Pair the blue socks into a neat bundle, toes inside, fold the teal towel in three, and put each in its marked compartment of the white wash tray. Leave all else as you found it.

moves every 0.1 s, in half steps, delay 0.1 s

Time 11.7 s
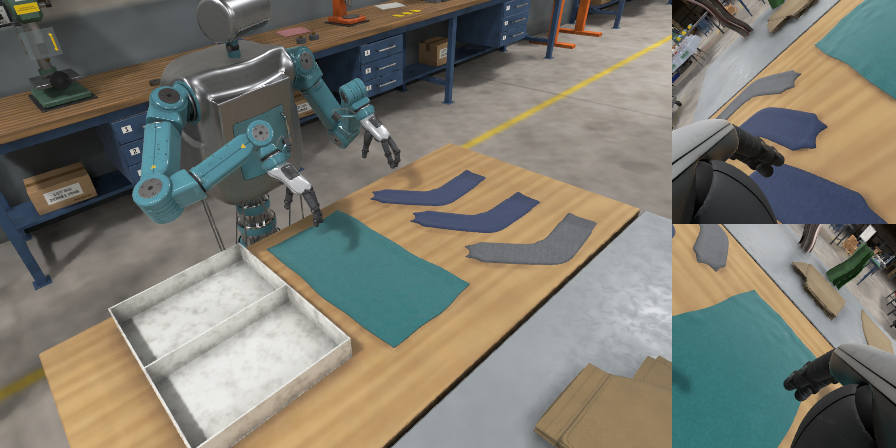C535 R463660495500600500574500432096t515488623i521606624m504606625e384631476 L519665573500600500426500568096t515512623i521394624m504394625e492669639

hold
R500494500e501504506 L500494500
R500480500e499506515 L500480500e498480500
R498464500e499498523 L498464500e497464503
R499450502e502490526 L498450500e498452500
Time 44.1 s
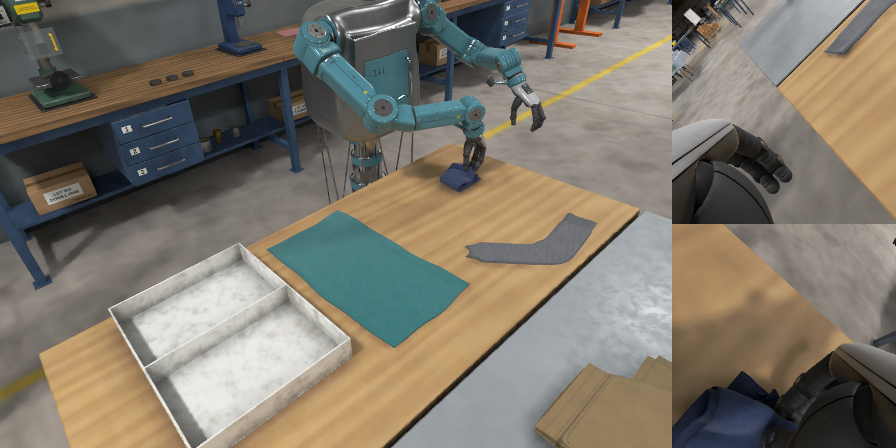C535 R595687586473594481577533555001t517542622i520559625m505558625e521627568 L648666619500600500437500578060t515491625i521416626m504416626e622626710

R500498500t499497500i500499499m499503499
Rt498492502i499501500m499502500e504488491
R500498502t498485502i500507500m500508500
R502492500501500498500t498489502i500505501m500504501e501488485
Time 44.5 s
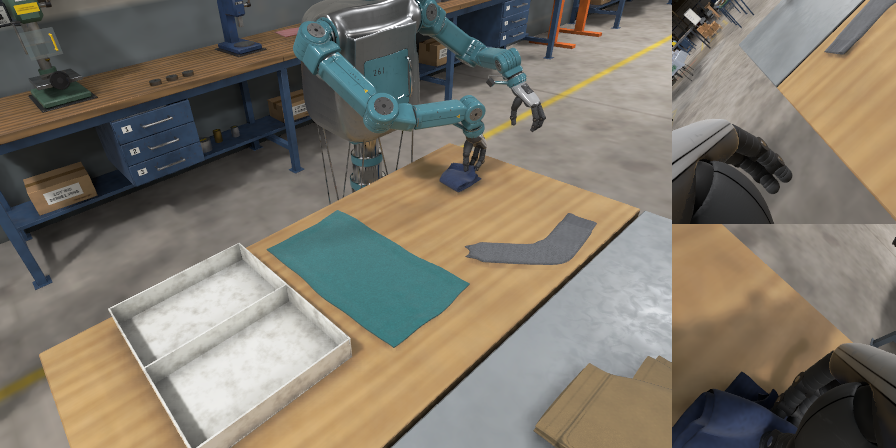C535 R595687587473594481577533555006t516538623i521559625m504560625e521625567 L648666619500600500437500578060t515491625i521416626m504416626e622626710

R505468503507502488500t499489500i500508500m500507500e488482466
R507444502515506478500t500498500i500502500m500501500e470484454
R501436494517514475500t500495500i500506500m500506500e456494453 L497498497
R493440479514524480500t500499500i500502500m500502500 L494500493
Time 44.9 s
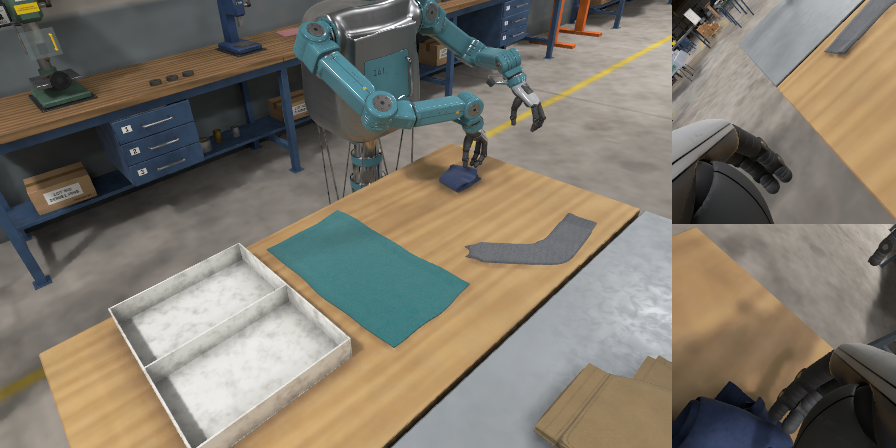C535 R596681587481597486580524555026t515526624i521567625m504567625e519622561 L648666619500600500437500578060t515491625i521416626m504416626e622626710

R482454461507530488500t500494500i500507500m500507500 L493500487
R475464448501534494500t500499500i500501500m500501500 L492500485
R470468444499538496500t500494500i500506500m500506500 L492498485
R468470444499538496500t500498500i500501500m500501500 L490498484
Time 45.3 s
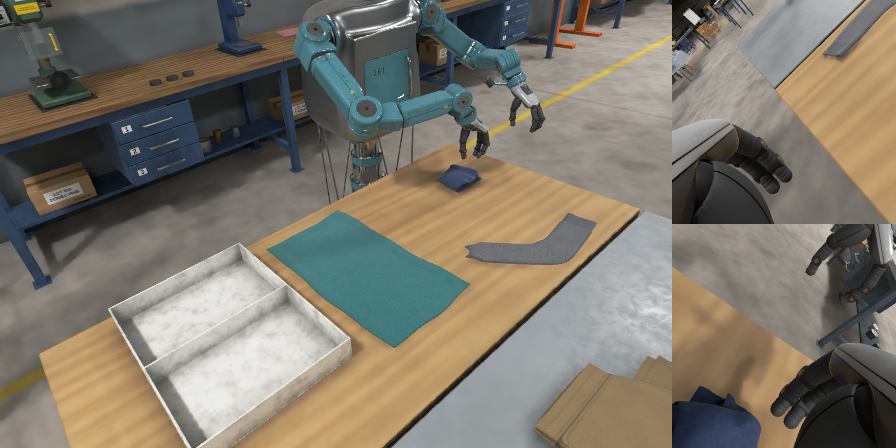C535 R593670580489599494592512538035t515522625i521572625m504572625e508622553 L647666617500600500437500578060t515491625i521416626m504416626e621627707

R470474444499538496500t501494500i500505500m500505500 L484500477
R470480444500538498500t501498500i500501500m500501500 L480500470
R470490444500538498500t500496500i500504500m500504500 L474498459
R470496444499536496500t500499500i500502500m500502500 L467498448
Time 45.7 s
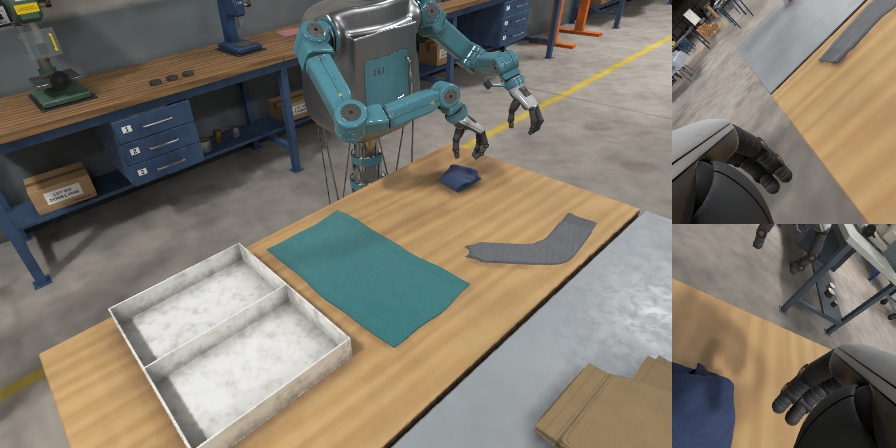C535 R587664568491600497599509510043t515518625i521576626m504576625e498622547 L644666612500600500437500578060t515491625i521416626m504416626e621630703

R470500444499536496500t500497500i500504500m500504500 L464498443
R468500444499538496500i500502500m500502500 L463498441
R468500444499538496500t500497500i500503500m500502500 L465496441
R470502444499538496500 L466496442
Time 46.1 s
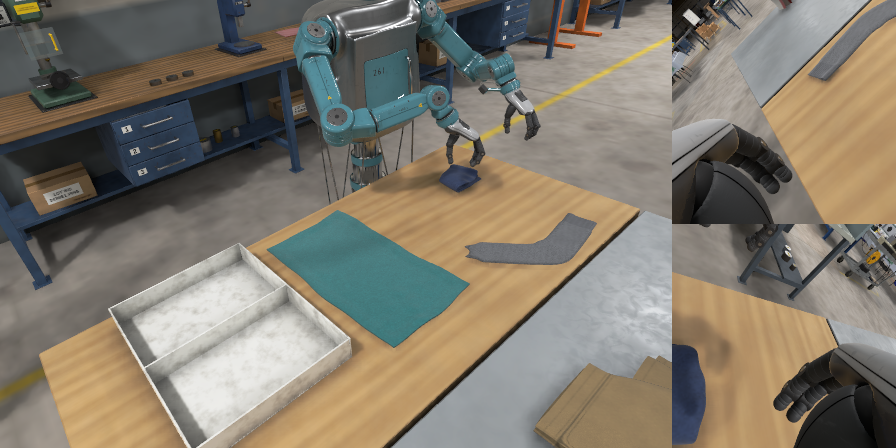C535 R580664556493600498598506483049t515515625i521579626m504579625e489623545 L636665600500600500437500578060t515491625i521416626m504416626e619635690

R470500444499536496500t500498500i500502500m500502500 L464498443
R468500444500536498500t500498500i500502500m500502500e469498493 L464498443
R468500444500538498500t500498500m500502500e473496492 L464498443
R470500444499538496500t500498500i500502500m500502500 L464498443
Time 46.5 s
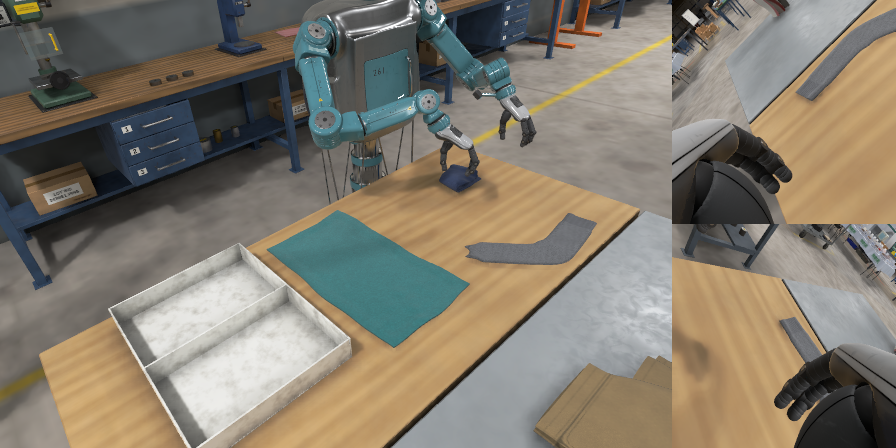C535 R573664545495600500590504457053t515513625i521581626m504581625e482624544 L629665588500600500437500578060t515491625i521416626m504416626e616639677

R470500444499538496500t500498500m500502500 L464498443
R470500445499538496500t500497500i500502500m500502500 L464496443
R470500445499536496500t500498500 L464496443
R471502449500534498500 L467498448
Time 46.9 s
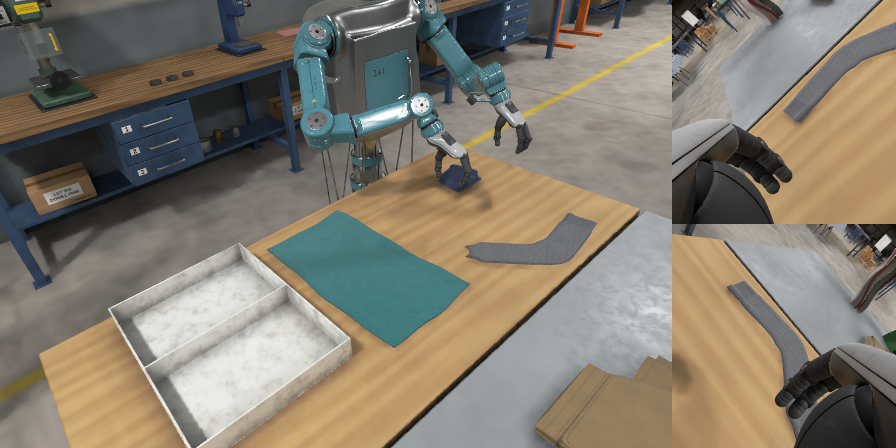C535 R567664533499600501575501433058t515511625i521583626m504583625e476624544 L621664576500600500437500578060t515491625i521416626m504416626e612640664

R482502467498522499500 L480498468
hold
R500498500 L500500500
hold
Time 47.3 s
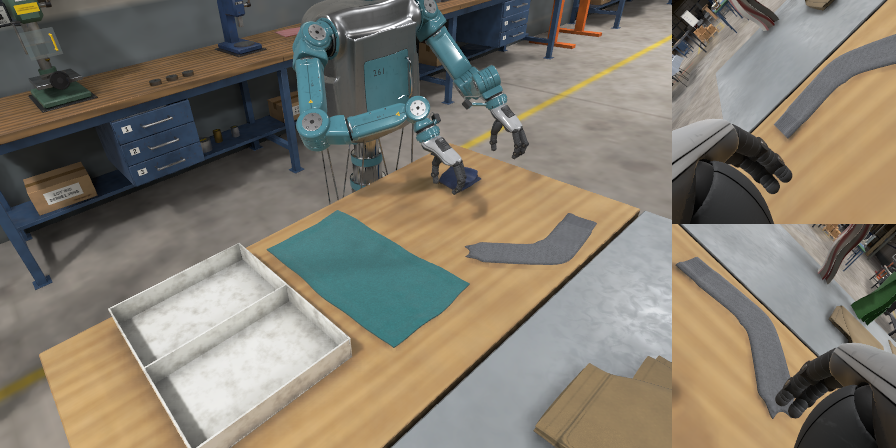C535 R563664525500600500563500422059t515510625i521584626m504584625e474624544 L617664569500600500437500578060t515491625i521416626m504416626e609639657

hold
B500498500
B499491500
B498482500
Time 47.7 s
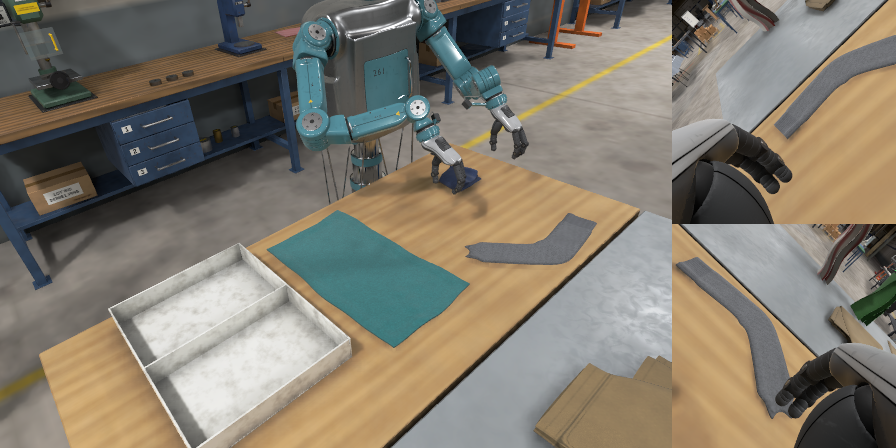C535 R563664525500600499563500422059t515510625i521584626m504584625e474624544 L616664569500600500437500578060t515491625i521416626m504416626e609639657

R497500497502500500500 B497473501
B497465501
B496457501
B495450501
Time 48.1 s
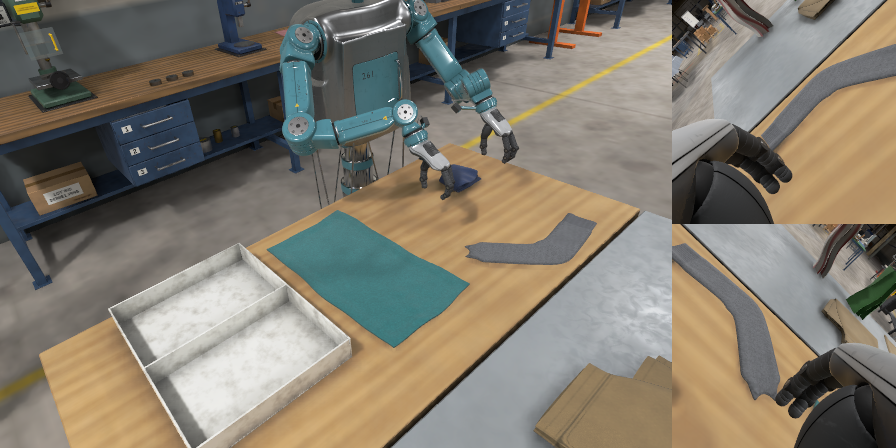C535 R552664518500600500563500422059t515510625i521584626m504584625e465624538 L605664562500600500437500578060t515491625i521416626m504416626e600639651

B494444501
B494440501
B494436501
B494434501
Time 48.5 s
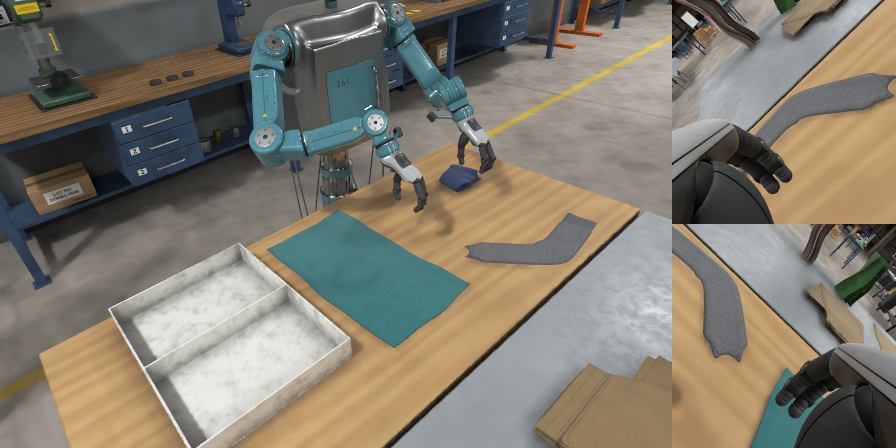C535 R531664504500600500563500423059t515510625i521584626m504584625e445624524 L584664548500600500437500577060t515491625i521416626m504416626e579639638

B493433501
B493433501
R500500502 B494434501
B494437501
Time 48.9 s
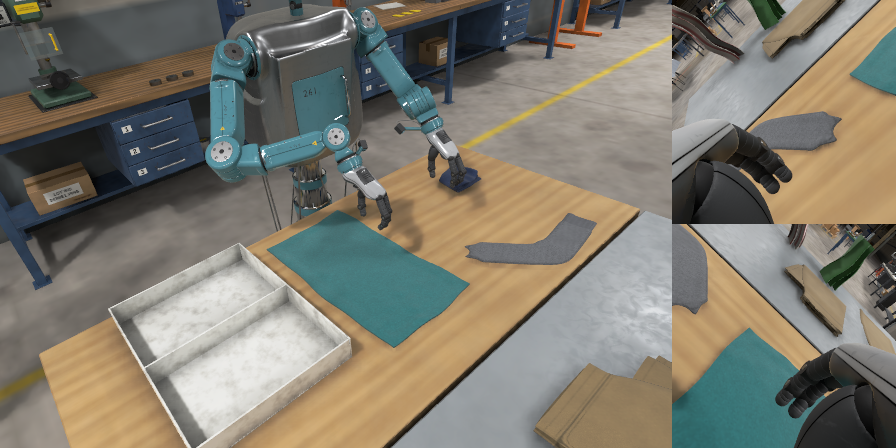C535 R506664488500600500564500423059t515510625i521584626m504584625e420624508 L559664532500600500436500577060t515491625i521416626m504416626e554639622

B494441501
R500500502 B494446501
B495452501
B496458501
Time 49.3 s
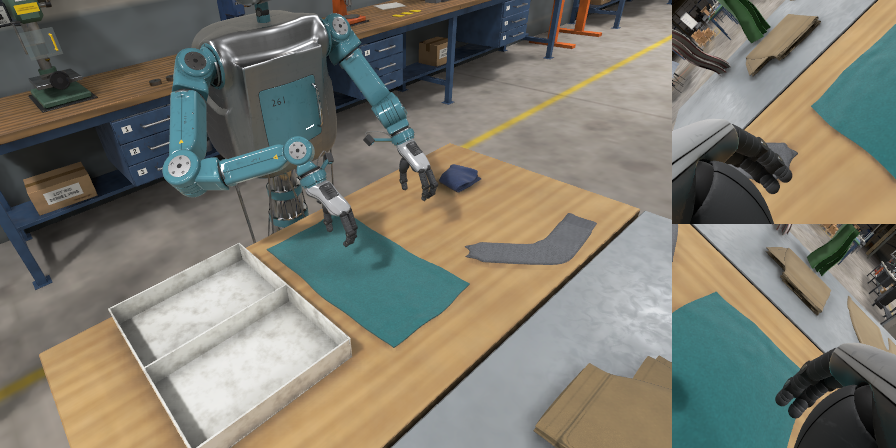C535 R485664474500600500564500423059t515510625i521584626m504584625e398624493 L538664518500600500436500577060t515491625i521416626m504416626e532639607

B497466500
B498475500
B499484500
B499493500
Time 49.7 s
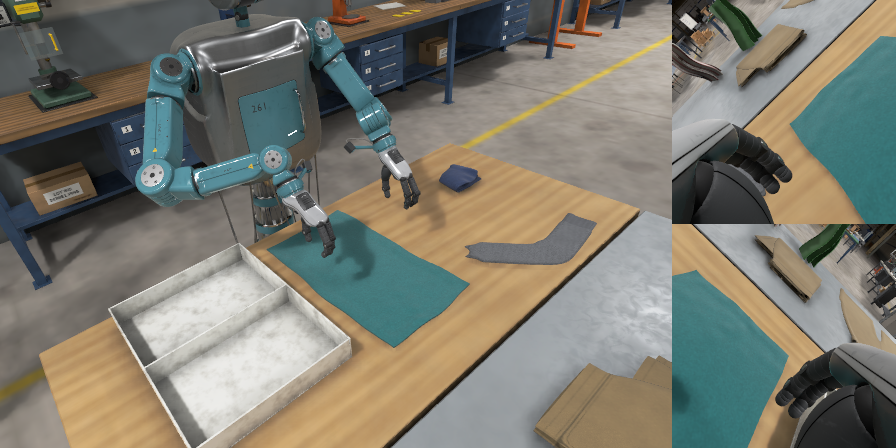C535 R473664466500600500564500423059t515510625i521584626m504584625e385624484 L526664510500600500436500577060t515491625i521416626m504416626e519639598

hold
hold
hold
hold
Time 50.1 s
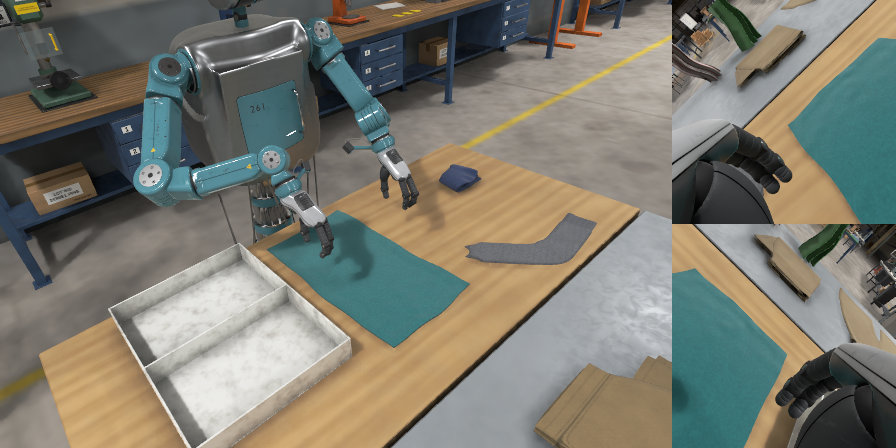C535 R473664466500600500564500423059t515510625i521584626m504584625e384624483 L526664510500600500436500577060t515491625i521416626m504416626e517639597

R519520483 L506520474
R539540466 L514540447
R552556452 L519556427
R555560448 L520560419
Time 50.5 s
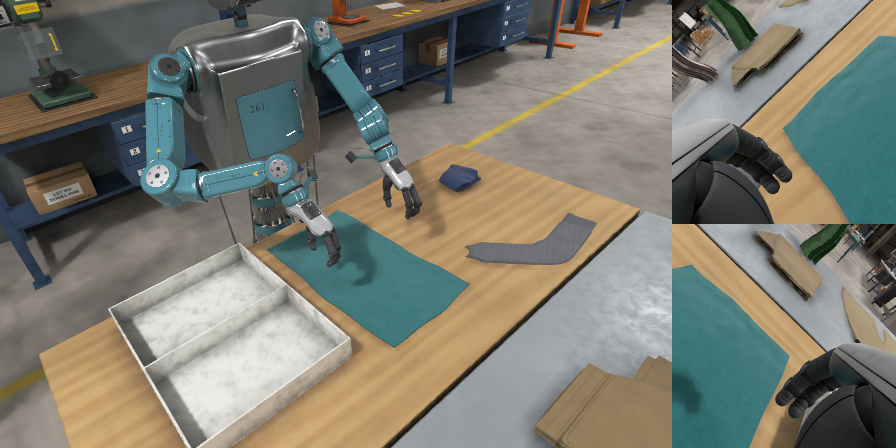C535 R478669461500600500564500423059t515509625i521584626m504584625e388625484 L528669502500600500436499577060t515491625i521416626m504416626e516639594

R558562449500498498500 L520560419
R556562451 L520560421498498499500
R544564461 L517564436
R530564472 L510564454e479466446
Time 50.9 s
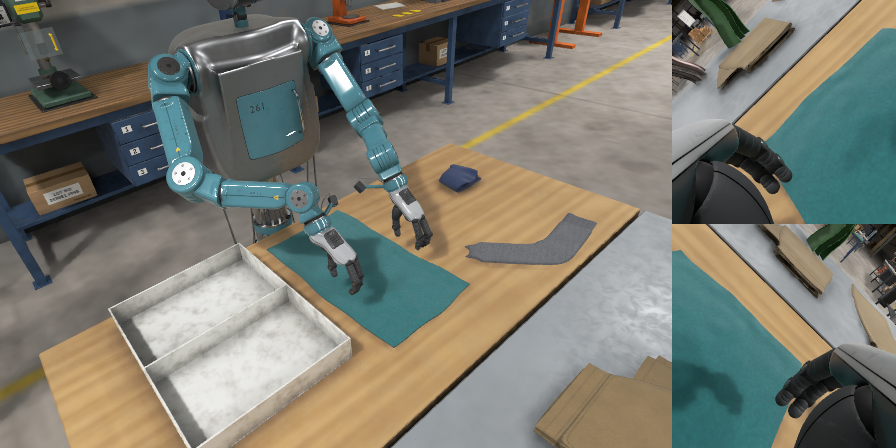C535 R490682450500600501565501424059t515509625i521584626m504584625e402626487 L532682486499600501435499576060t515491625i521416626m504416626e510633579

R515558486 L505556478e490474465
R507546494 L502544493e495484481
R500528500498500500500 L502526500e498494492
hold
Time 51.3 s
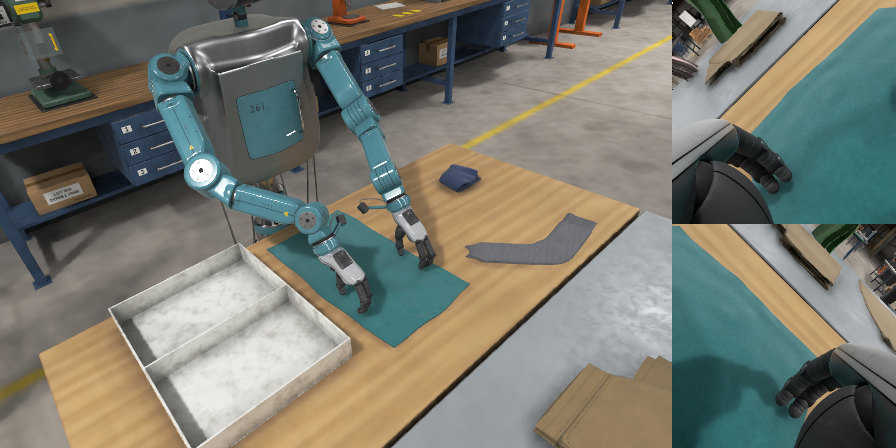C535 R493693447500600501565500424059t515509625i521584626m504584625e411626491 L533693482500600500435500576060t515491625i521416626m504416626e507627571

L500500500
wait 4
L502500500
hold
hold
hold
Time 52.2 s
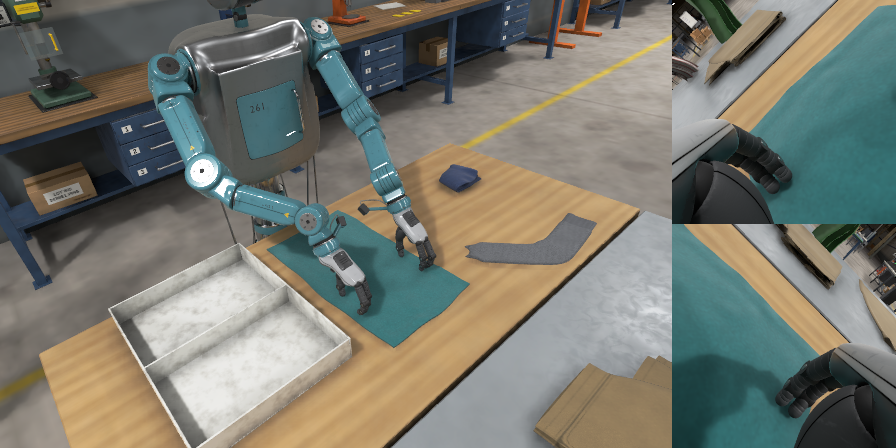C535 R493694448500600500565500424059t515509625i521584626m504584625e411627492 L533694482500600500435500576060t515491625i521416626m504416626e507627571

R500502500 L500502500
R502506500 L500504500
R500508500 L500508500
R500510500 L500510500
Rm500501500 L500510500
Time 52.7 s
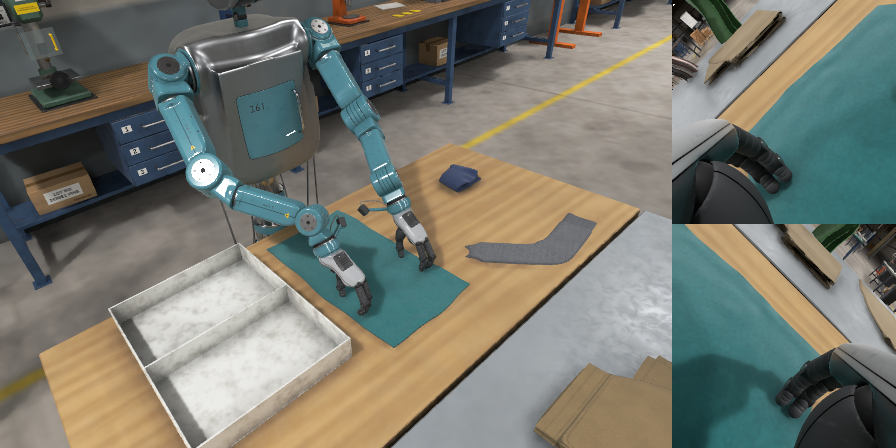C535 R493694447500600500565500424060t515509625i521584626m504584625e411627492 L533694482500600499435501576060t515491625i521416626m504416625e507627570

R500510500 Lt500499500
Rt501501500i500499500m501500500 L500510502t501495500i500502500m500501500
R499510502t501512499i500493499m500496500 Lt501486499i500508500m500504500
R497510503t502525496i499484498m500492499 L499510504t502473496i500516498m500509498
R495510505t503539491i499475496m500486498 L498510507t503461490i500525495m501514497
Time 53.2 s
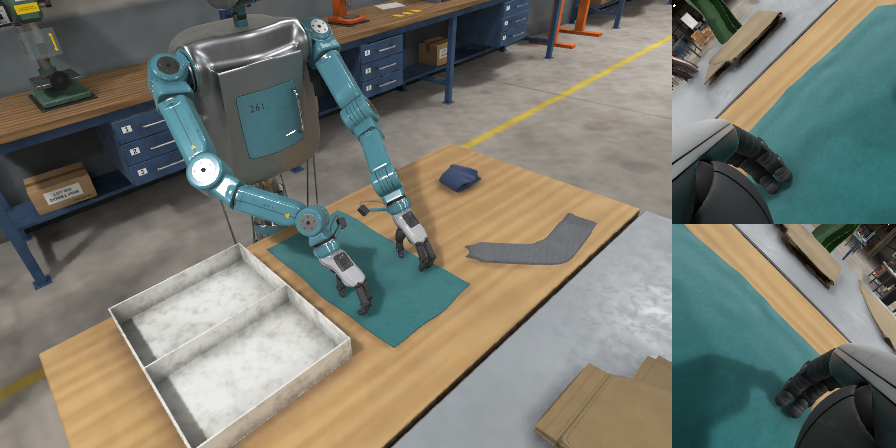C535 R493695447500600499565499424058t515510624i521582625m504583625e412627492 L533694481500600499435501576056t515489624i521418626m504417625e506627570

R493510506t504538488i499474494m500484497 L498510509t503464488i500525494m501516497
R493508506t502522493m500487498 L496508507t502481494i500516496m500512499
R493508504t500505500i500492499m500491500 L496508507t501494498i500508498m500505500
R493508506t499498502i500495500m500496501 L496508507t499505502i500500501m500499501
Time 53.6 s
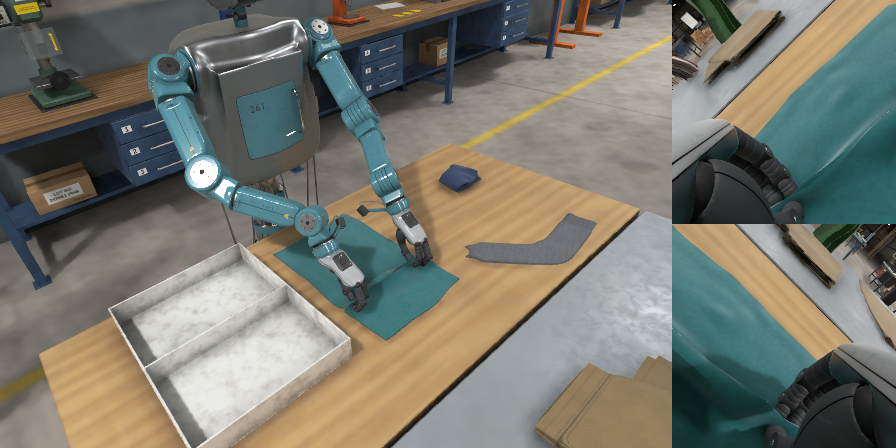C535 R492695448500600500565499424005t517544618i520562622m504566622e410628492 L532695482500600499435501576006t517457618i521438622m505434622e507628572

R493510506t499496502i500496500m500499501 L496510509t498516505i500494502m500496502
R491512506t499490503i500501500m500503501 L494510510t498519505i500492502m500495502
R491512506t499486504i501505501m500504502 L494512510t498515504i500495502m500499502
R492512508t499485504i501506502m500504502 L496514509t499511503m500500502
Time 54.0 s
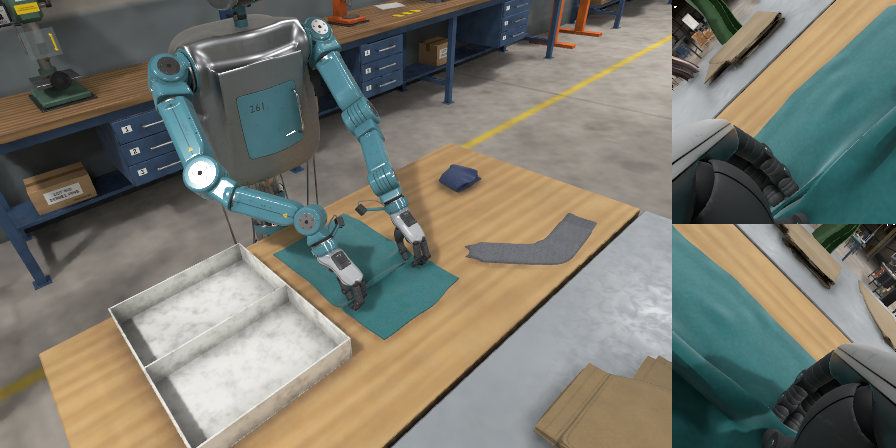C535 R492695449501600499565499424007t516540620i520561624m504564623e409628492 L531695483500600499436501576020t516468622i521434624m504431624e507630573

R491512506t499495502 L496514509t500502501i500502501m500503501
R491514506t500503500i500499500m500500501 L494516510t501496500i500501500m500501500
R492514508t501515496i500492498m500495499 L495514512t502482495i500511497m500506498
R492514508t503527490i499483494m500491497 L495514512t504469488i499519493m500510496
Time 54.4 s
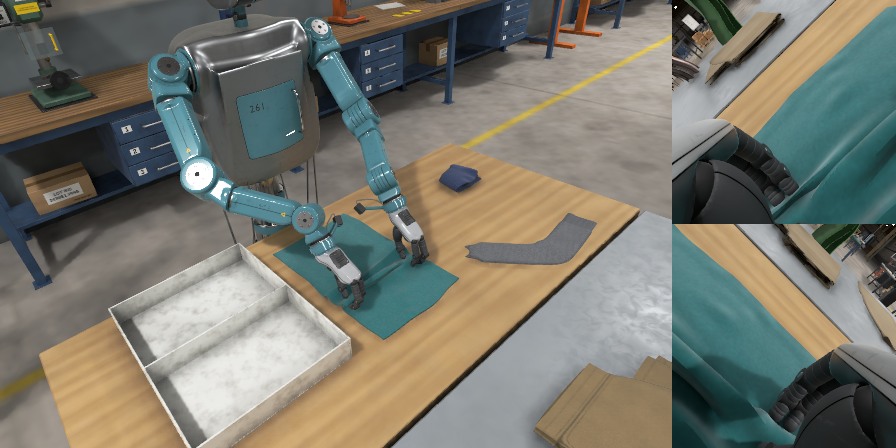C535 R491695450501600499565499424020t516532623i521566625m504568625e407629492 L531694484501600499436501576024t515471624i521433625m504432625e508631574

R491512506t504532484i499478491m500488496 L496512509t505465483i499523491m500512495
R491510506t504527486i499480492m501490497 L496510507t504473486i499519492m500509497
R491512506m501491497 L496510509
R491512506t504526486i500479492m501491497 L494510510t504474486i499520492m500509497
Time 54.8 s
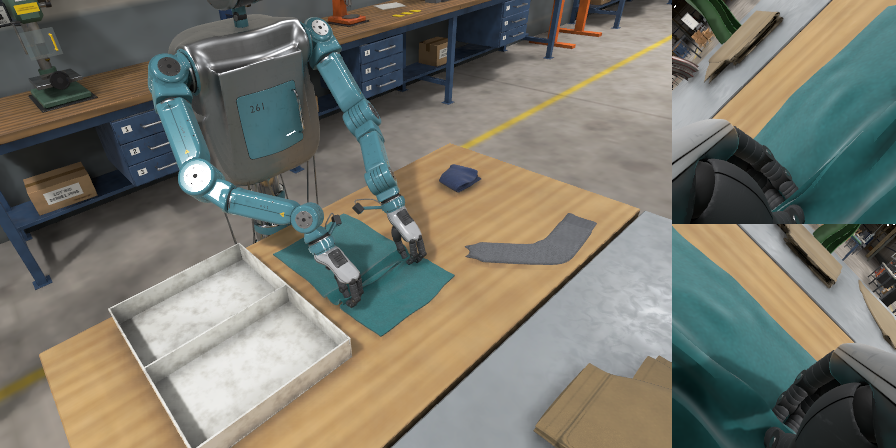C535 R490695451501600499565499424002t516544620i520560623m504561623e406630492 L530695485500600499435501576004t515458620i521439623m504438623e508632576

R491512506t504527485i500478491 L496512509t504473486i500522492m500510497
Ri499477490m500489496 L498512509t505473485i500522491
R495514505t504528484 Li498523490m501511496
Rm500488496 Lt503471484m501511496
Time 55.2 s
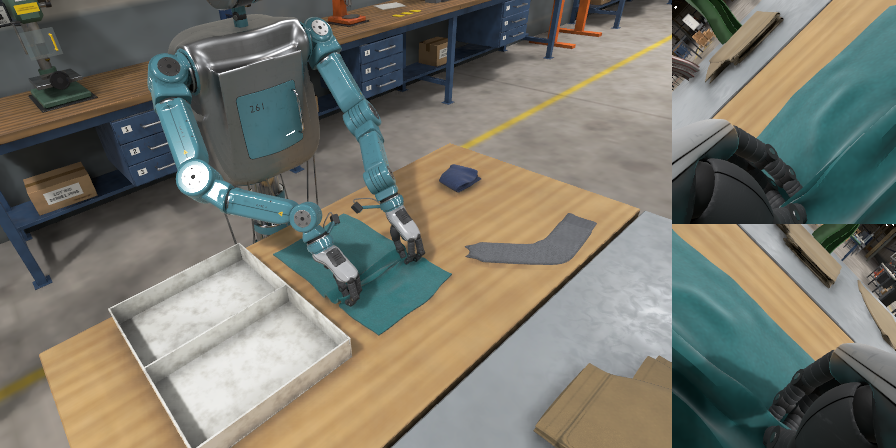C535 R489695452501600499565499424001t516544621i523560624m505561624e405630492 L529695486501600499435501576003t517458621i524440624m504438623e508633577

Ri499477490 Li498523490m501511496
Rt505529484 Lt502470484
hold
R497512503t504530483i496477489m500488495 Li496523490m500511496
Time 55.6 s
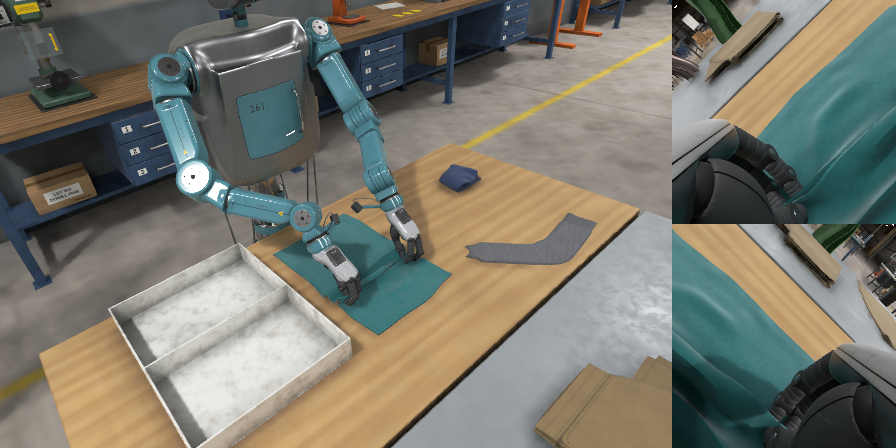C535 R489695452501600499565499424001t517544621i523559624m505560624e404630492 L529695486500600498435501576003t518458621i524441624m504440624e508633577

R494502508 L496502509t503469483
R489488513 L494488516i497524489m501512495
R487474515t503530483 L490476517504498501500i499525488
R489464513i495477489 L489466515t505468482m501512495
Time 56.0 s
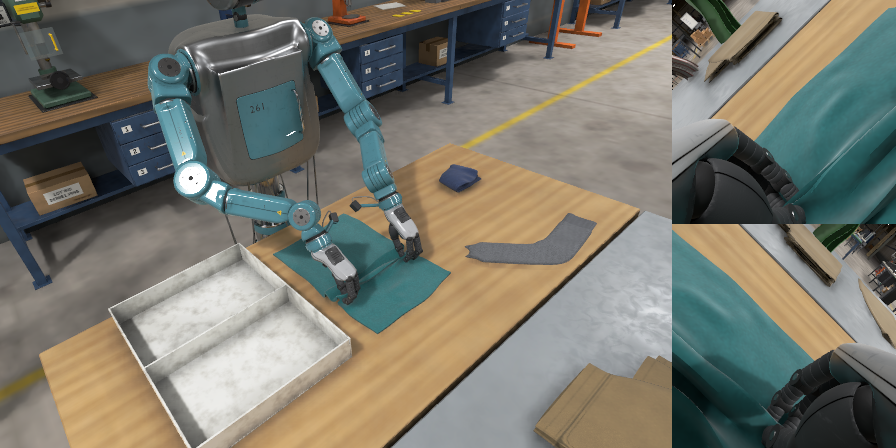C535 R488694453500600500565500424000t518544621i524559624m504559624e402631491 L528694488500600499435500576003t516458622i521440625m504441624e509634579

R492474510m501489495 L492474510
Rt503530482i495476489
hold
Li496525488
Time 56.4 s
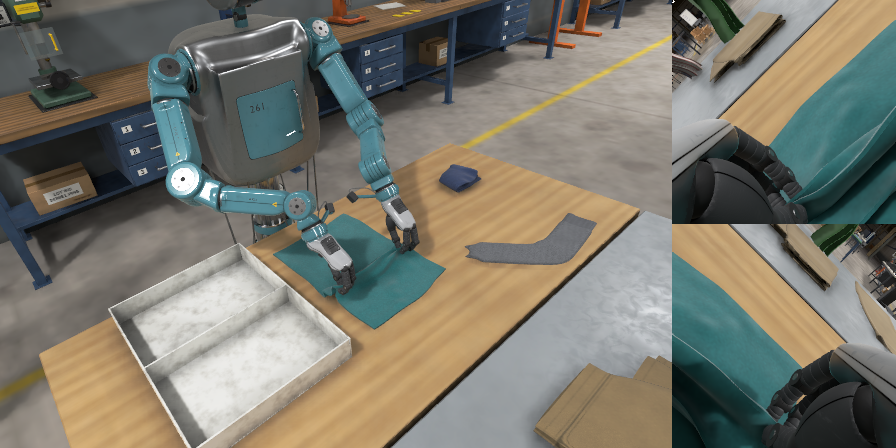C535 R486689456500600500565500424000t518545622i524559625m504558624e399630490 L527689490500600501435499576002t517458622i523440625m504441625e510635582

hold
Rt504531482m500489495
hold
R497484505i497475488 L495484503
R489456515502498500500 L485454514498502500500
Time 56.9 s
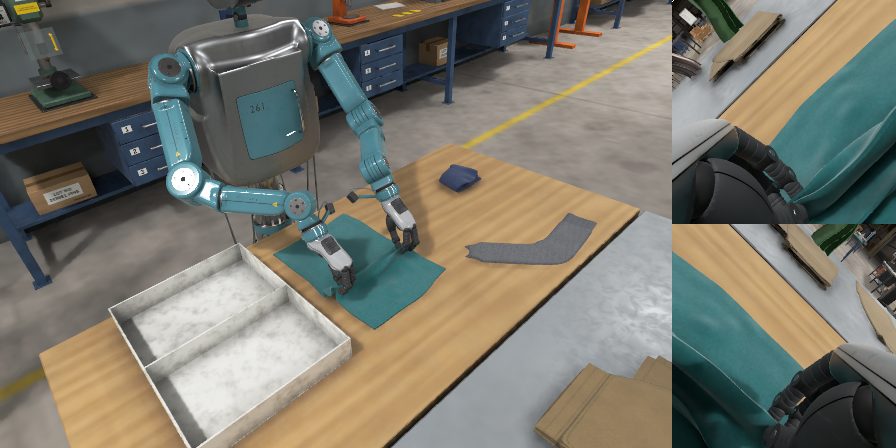C535 R486688456500600500565500424000t516545622i523559625m504557624e399630490 L526689490500600501435499576002t518458622i524441625m504441625e510635581

R476440528500498500500 L472438529498502499500
R462444546498500499500 L460444547497500497500
R450454557495500495500e437504493 L450454557495500495500
R443464563495500495500e432504498 L446464565495500495500e507526554
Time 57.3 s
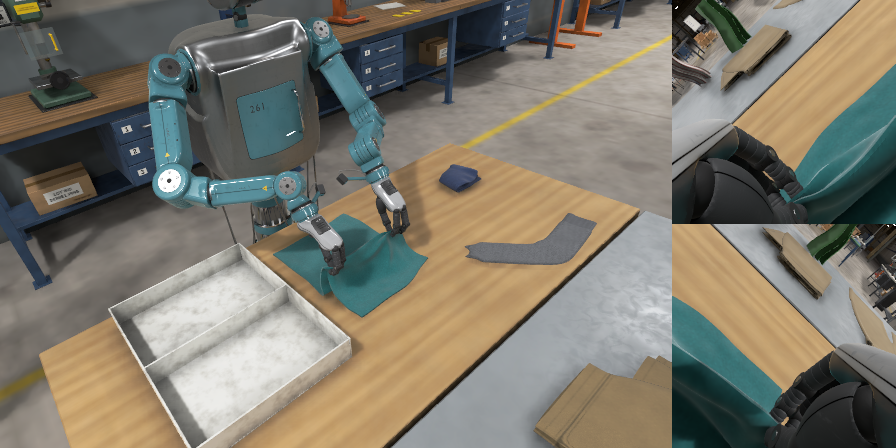C535 R480677463501600499565498424000t515545622i521559625m503557624e392630488 L520677497502600498435502576002t518458622i524441625m504441625e513638588

R442470567495500495500e437506503 L442470567495500495500e503522553
R443472569495500495500e440506508 L440472568495500495500m501513494
R441484570493500496500e441508512 L440484568494500493500
R441504570493500496500 L440504568494500493500t503467482
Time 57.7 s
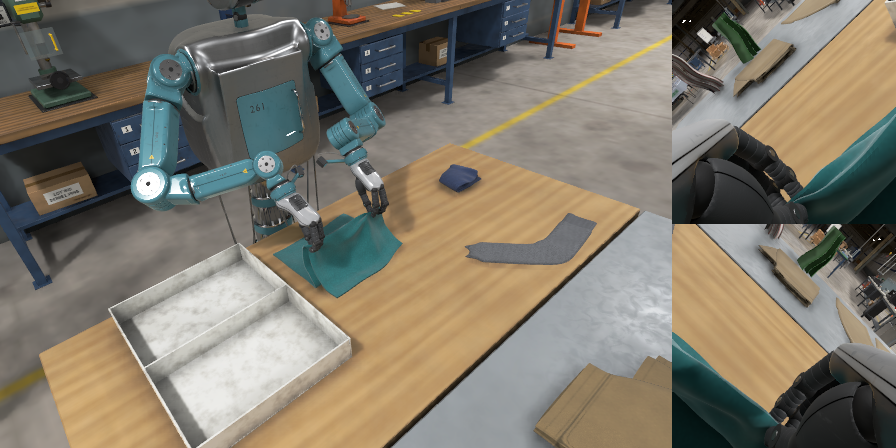C535 R468670477506600494565491424000t515545622i521559625m503557624e378631488 L508670511506600493436509576002t518458622i524440625m505441625e513643599

R442522567495500495500 L441522570494500493500
R442532567494500493500 L442530567492500494500i495526488
R444538567492500494500 L444536565492500494500t503468481
R446540565492500494500 L446540565494500493500t503467481e478516561
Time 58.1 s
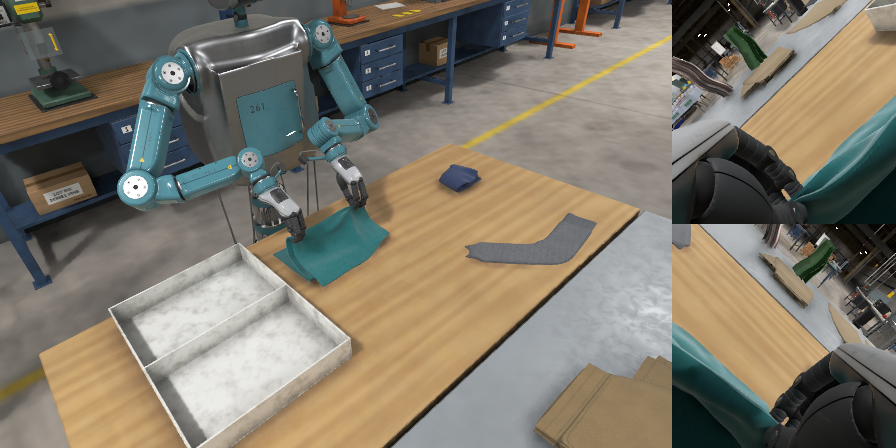C535 R456675491511599489564484425000t515545622i520559625m503557624e365634494 L496675525511599487436517575002t518457622i524440625m505441625e509648612

R450548557492500494500 L449548560492500494500i496527487e481512558
R457558552492500494500t505531482 L457558552492500494500
R463560542493500496500e469510532 L465560541495500495500
R471550534495500495500m502489495e477506524 L471552532495500495500i498528487
